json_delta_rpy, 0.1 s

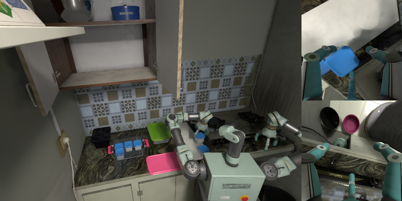R 325 -401 1014, 0 0 -100, 0 100 0, 118, tips 0 -67 147, 58 34 146, -58 34 146. L 498 58 997, 33 9 -94, 91 24 35, 83, tips 0 48 147, 44 -25 147, -45 -24 147. Base. Camera -636 398 1864, 90 6 -43, 4 -100 -4

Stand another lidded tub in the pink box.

{"left": {"position": {"x": -2.0, "y": 12.1, "z": 10.4}, "rotation": {"roll": -0.4, "pitch": -0.1, "yaw": 0.0}}}
